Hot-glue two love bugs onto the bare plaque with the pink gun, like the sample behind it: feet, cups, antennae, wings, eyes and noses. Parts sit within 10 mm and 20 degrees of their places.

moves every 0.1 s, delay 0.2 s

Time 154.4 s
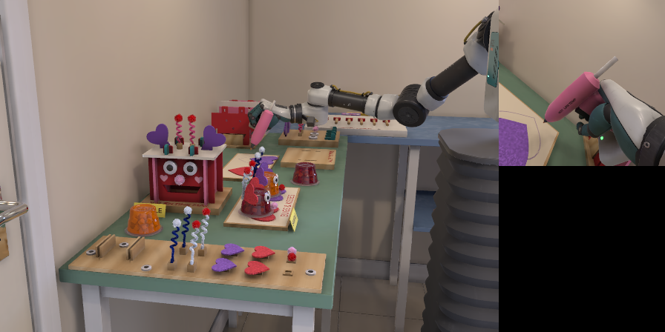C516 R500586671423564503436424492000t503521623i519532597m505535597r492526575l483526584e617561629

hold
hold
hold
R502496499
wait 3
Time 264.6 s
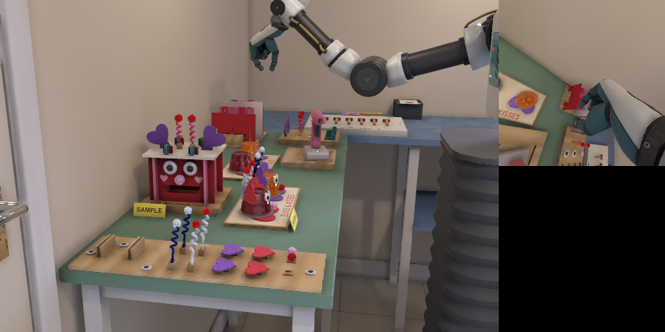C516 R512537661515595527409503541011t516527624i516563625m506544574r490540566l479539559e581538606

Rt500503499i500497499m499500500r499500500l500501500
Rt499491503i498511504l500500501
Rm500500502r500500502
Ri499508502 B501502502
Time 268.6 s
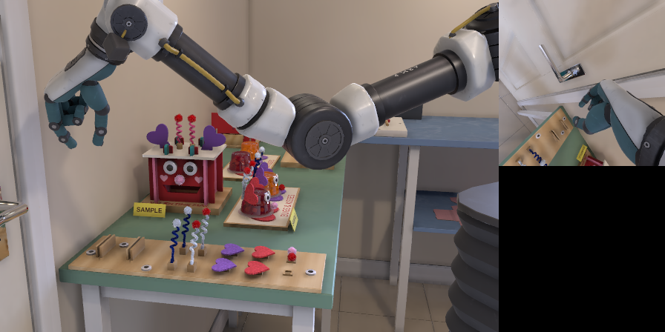C516 R439548445506595530400508495012t515528625i515566626m506544574r490540566l479539559e524541443

R525556518517519492500
R528554518521516490500
R530549518521515488500
R531544516518514488500
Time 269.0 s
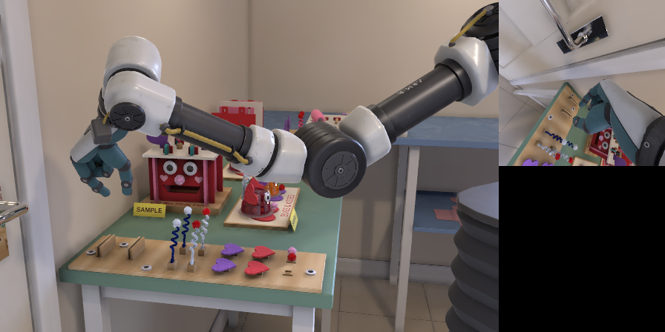C516 R450572454528586543406516529012t515528625i515566626m506544574r490540566l479539559e531554443

R525532513513512491500
R519522509508509494500
R510509504504504497500
R505503501
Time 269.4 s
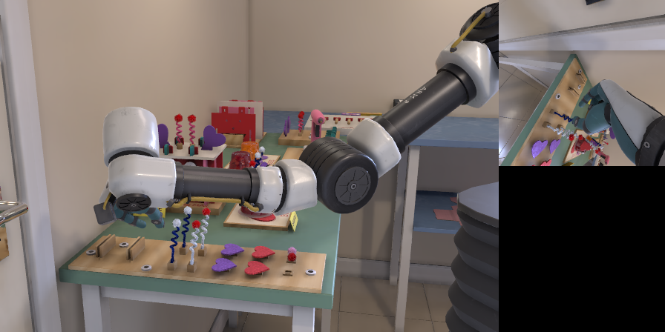C516 R459585459545573552413520546012t515528625i515566626m506544574r490540566l479539559e534558442

hold
hold
hold
hold
R506504506
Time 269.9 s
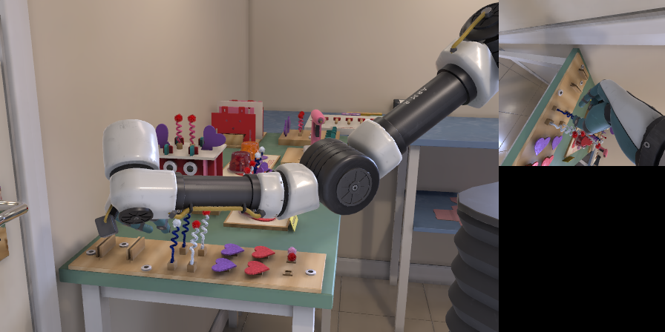C516 R460587460547570553415520548012t515528625i515566626m506544574r490540566l479539559e535558442

R511511511
R515518516500499500500
R515517516
R513514513
R509509508
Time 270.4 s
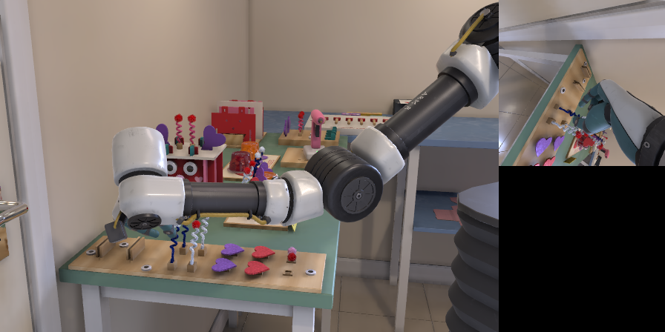C516 R463591463547571553415521548012t515528625i515566626m506544574r490540566l479539559e537563445

R505504503
hold
hold
hold
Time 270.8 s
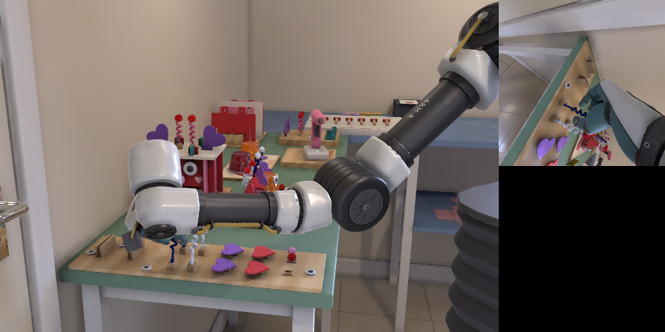C516 R466596467547571553414521547012t515528625i515566626m506544574r490540566l479539559e541568449

Rt500506500i500494500
hold
Rt500506500i501494500
Rt500505500i501494500
Rt500505500i501494500
